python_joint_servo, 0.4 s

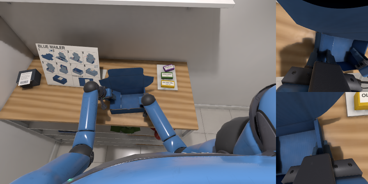R joints -10 -4 94 -12 -63 24, 514 -176 25, 49 -9 -87, -18 -98 0, 13. L joints -13 15 83 17 -84 2, 554 43 75, 17 -34 -93, -21 -93 30, 32. Torso joints 830. Base. Camera 92 -16 861, 50 -13 -85, -25 -97 0
right.servo_j([-0.180, -0.063, 1.646, -0.202, -1.099, 0.410])
right.gripper.move(0.013)
left.servo_j([-0.219, 0.264, 1.444, 0.300, -1.462, 0.042])
left.gripper.move(0.032)
torso.move(0.830)
base.move(0.000, 0.000, 0.000)

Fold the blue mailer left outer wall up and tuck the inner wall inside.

right.servo_j([-0.178, -0.061, 1.611, -0.201, -1.068, 0.412])
right.gripper.move(0.009)
left.servo_j([-0.386, 0.127, 1.480, -0.104, -1.120, 0.227])
left.gripper.move(0.000)
torso.move(0.829)
